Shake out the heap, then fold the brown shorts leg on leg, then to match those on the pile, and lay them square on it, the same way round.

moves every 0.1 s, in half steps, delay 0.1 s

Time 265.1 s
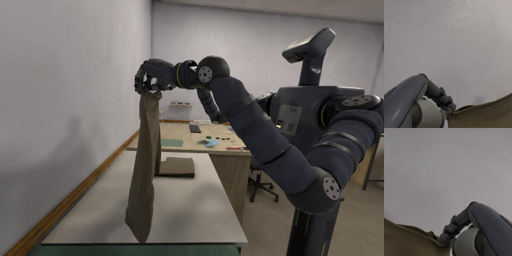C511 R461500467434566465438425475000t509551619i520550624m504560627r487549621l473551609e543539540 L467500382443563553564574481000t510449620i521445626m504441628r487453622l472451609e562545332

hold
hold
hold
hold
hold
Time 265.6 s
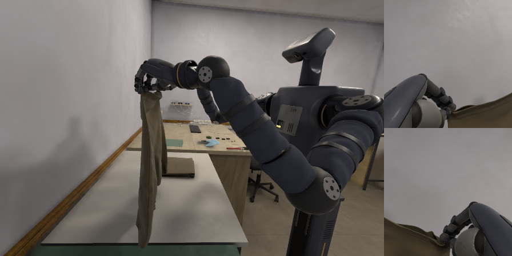C511 R461500467434566465438425475000t509551619i520550624m504560627r487549621l473551609e543539540 L467500382443563553564574481000t510449620i521445626m504441628r487453622l472451609e562545332

hold
hold
hold
hold
hold
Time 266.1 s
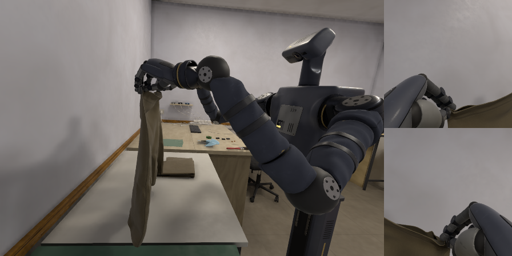C511 R461500467434566465438425475000t509551619i520550624m504560627r487549621l473551609e543539540 L467500382443563553564574481000t510449620i521445626m504441628r487453622l472451609e562545332

hold
hold
hold
hold
hold
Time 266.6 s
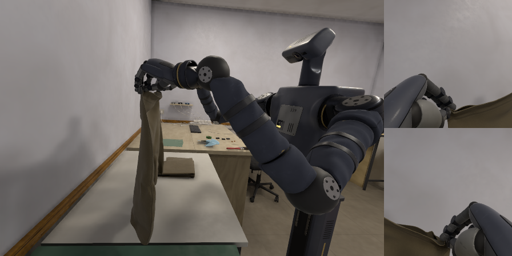C511 R461500467434566465438425475000t509551619i520550624m504560627r487549621l473551609e543539540 L467500382443563553564574481000t510449620i521445626m504441628r487453622l472451609e562545332

hold
hold
hold
hold
hold
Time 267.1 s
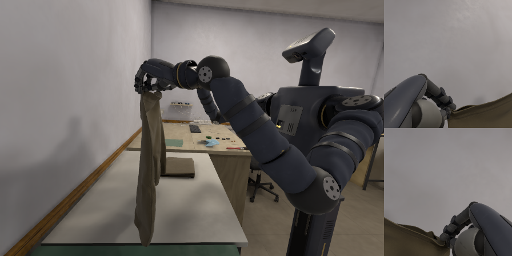C511 R461500467434566465438425475000t509551619i520550624m504560627r487549621l473551609e543539540 L467500382443563553564574481000t510449620i521445626m504441628r487453622l472451609e562545332

hold
hold
hold
hold
hold
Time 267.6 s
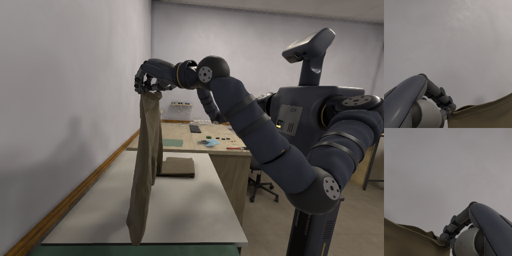C511 R461500467434566465438425475000t509551619i520550624m504560627r487549621l473551609e543539540 L467500382443563553564574481000t510449620i521445626m504441628r487453622l472451609e562545332

hold
hold
hold
hold
hold
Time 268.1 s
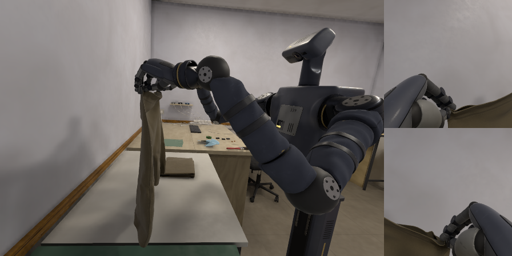C511 R461500467434566465438425475000t509551619i520550624m504560627r487549621l473551609e543539540 L467500382443563553564574481000t510449620i521445626m504441628r487453622l472451609e562545332

hold
hold
hold
hold
hold
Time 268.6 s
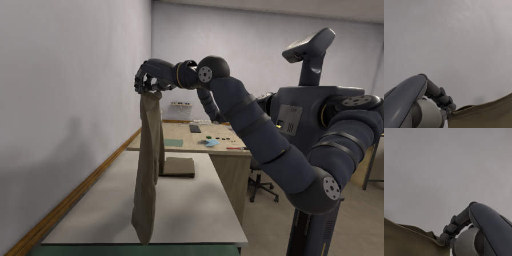C511 R461500467434566465438425475000t509551619i520550624m504560627r487549621l473551609e543539540 L467500382443563553564574481000t510449620i521445626m504441628r487453622l472451609e562545332

hold
hold
hold
hold
hold
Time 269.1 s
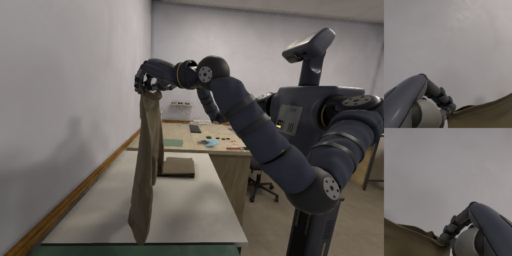C511 R461500467434566465438425475000t509551619i520550624m504560627r487549621l473551609e543539540 L467500382443563553564574481000t510449620i521445626m504441628r487453622l472451609e562545332

hold
hold
hold
hold
hold
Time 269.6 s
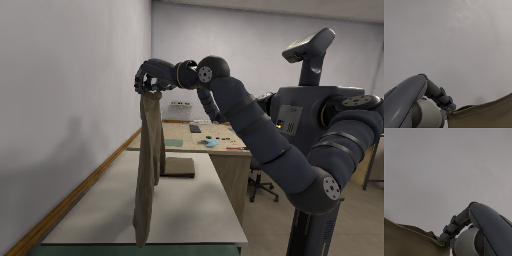C511 R461500467434566465438425475000t509551619i520550624m504560627r487549621l473551609e543539540 L467500382443563553564574481000t510449620i521445626m504441628r487453622l472451609e562545332

hold
hold
hold
hold
hold
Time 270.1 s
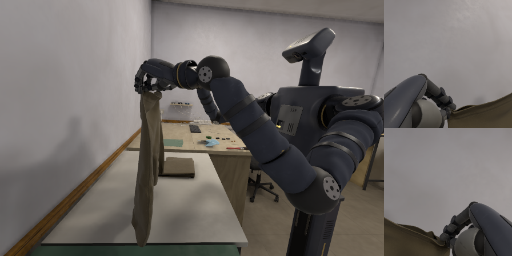C511 R461500467434566465438425475000t509551619i520550624m504560627r487549621l473551609e543539540 L467500382443563553564574481000t510449620i521445626m504441628r487453622l472451609e562545332

hold
hold
hold
hold
hold
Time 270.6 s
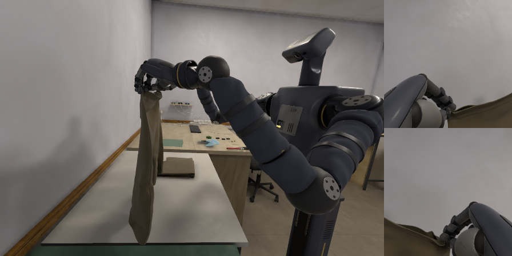C511 R461500467434566465438425475000t509551619i520550624m504560627r487549621l473551609e543539540 L467500382443563553564574481000t510449620i521445626m504441628r487453622l472451609e562545332

hold
hold
hold
hold
hold
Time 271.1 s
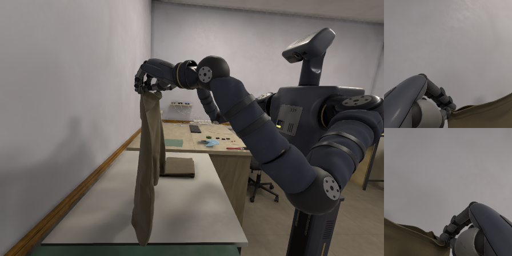C511 R461500467434566465438425475000t509551619i520550624m504560627r487549621l473551609e543539540 L467500382443563553564574481000t510449620i521445626m504441628r487453622l472451609e562545332

hold
hold
hold
hold
hold
